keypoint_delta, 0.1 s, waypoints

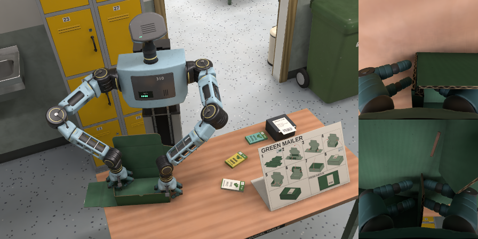R -397 1410 1156, 0 100 9, -96 2 -26, 15, tips 19 -16 108, 19 15 109, -19 15 105, -19 -14 104. L -161 1415 1078, 0 100 0, -100 0 -3, 21, tips 18 19 109, 19 -18 109, -19 -19 109, -19 19 109. Base. Camera 2223, -5 65 75, 100 8 0

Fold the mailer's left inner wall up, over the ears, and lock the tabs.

R497474501509499501489499498t500496500i500506500m500504504r500494504 L499472510497499498506499498t500502501i500497500m500497500r500502500 B500500500
